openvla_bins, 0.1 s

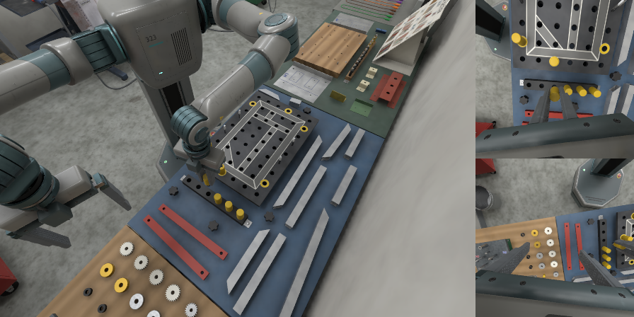R -318 144 504, 2 53 85, 80 -52 30, 128. L -97 66 714, 2 53 85, 92 32 -22, 23. Base. Camera 755, -2 -53 -85

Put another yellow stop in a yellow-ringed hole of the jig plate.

128 128 128 128 128 128 255 140 115 134 128 128 128 24 128 128 128
